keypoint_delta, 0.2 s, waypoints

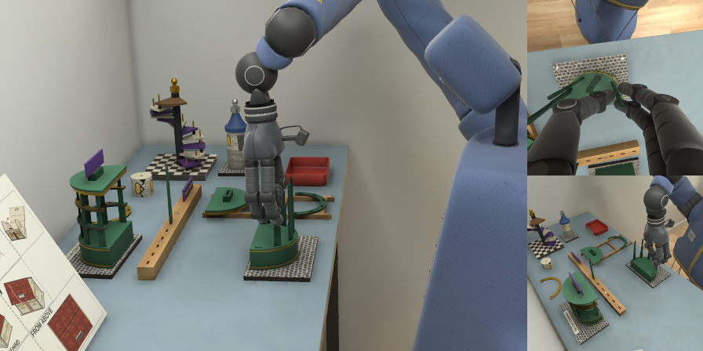R -10 626 1522, 7 99 -12, -33 -9 -94, 1, tips 0 -11 175, 15 14 177, -15 9 176. Base. Camera 1543, -1 34 94, 100 4 0

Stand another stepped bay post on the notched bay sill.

R500500500506501516494498483t500491501i500506501m500510501 B500500500
